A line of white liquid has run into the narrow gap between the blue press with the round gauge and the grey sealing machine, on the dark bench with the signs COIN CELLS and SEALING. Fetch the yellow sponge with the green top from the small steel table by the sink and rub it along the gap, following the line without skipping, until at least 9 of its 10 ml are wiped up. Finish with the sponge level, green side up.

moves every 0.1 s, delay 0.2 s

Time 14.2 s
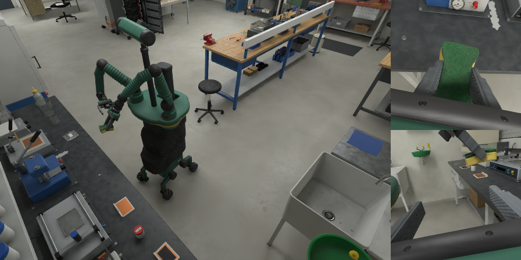C543 R311784613553509416417487446110e306705669 L322775552444575465447500585044e428681593

B527440481
B526442481
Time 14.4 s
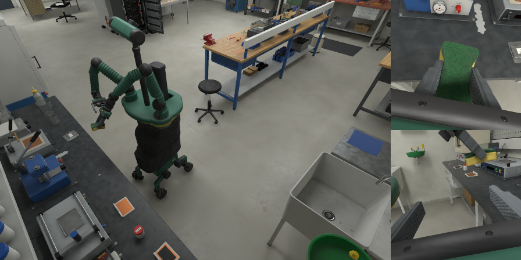C543 R295785619550509414415487449110e292705676 L304775558442575466450500586044e411681595

B525445482
B524449483
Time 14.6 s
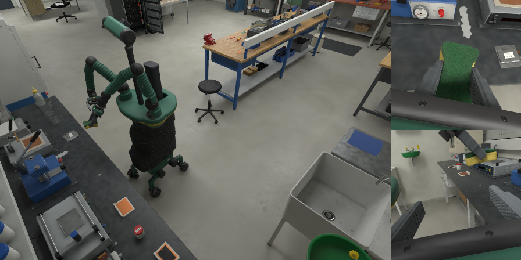C543 R281784625548509413414487451110e279705682 L288775564441575468452500588044e396681598

B522452484
B521455485
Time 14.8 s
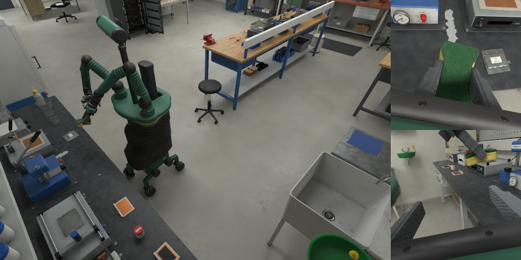C543 R268785632545509411412487454110e267705689 L273775570441575470455500589044e382681602

B519459487
B517463488
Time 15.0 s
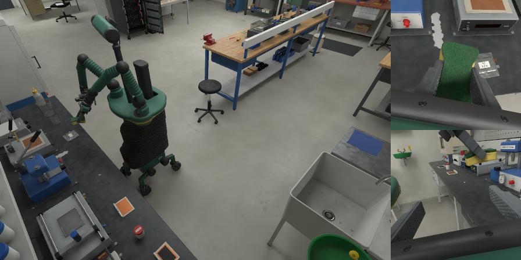C543 R256785638543509410411487456110e257705695 L260776576440575471457500590044e369681605

B515467489
B514471490
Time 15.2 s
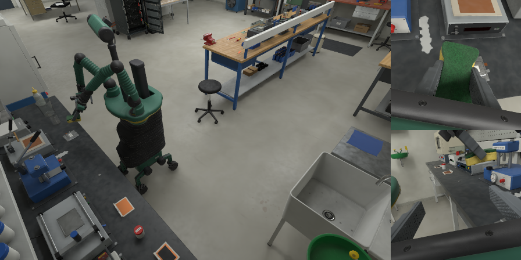C543 R247785643542509409410487458110e248705700 L250775581439575472458500591044e359681608

B512476492
B509480494
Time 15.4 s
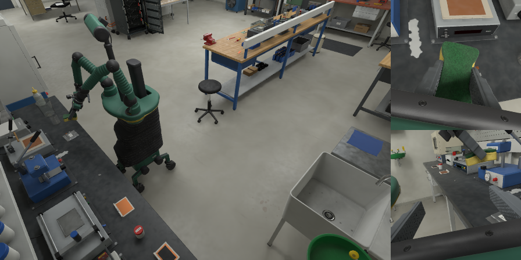C543 R240785647540509409410487459110e241705705 L241775585439575473460500592044e350681611

B507484495
B505489496
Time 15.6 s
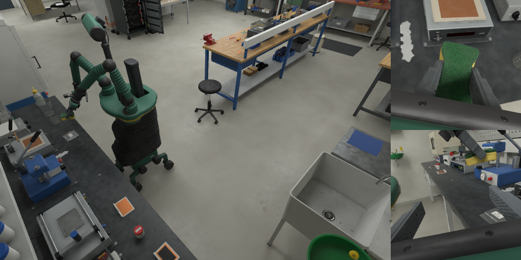C543 R234785650539509408409487460110e236705708 L235775588439575474461500592044e344681613

B503494498
hold
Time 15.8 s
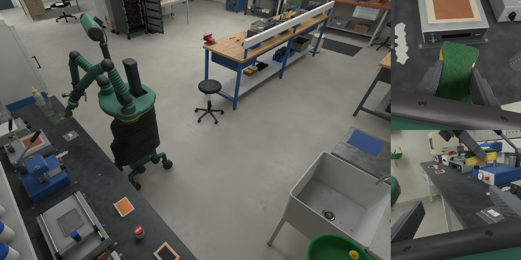C543 R231784652538509408409487461110e233705710 L232775590438575474462500592044e340681614

R503498499
hold
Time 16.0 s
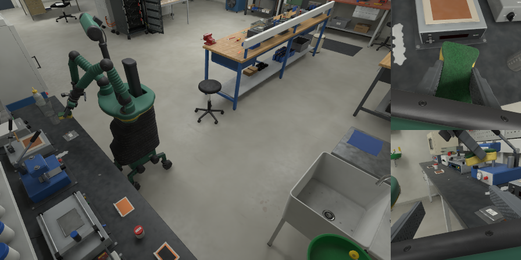C543 R230785653538509408409487461110e232705711 L230775591438575475462500592044e338681615

hold
hold
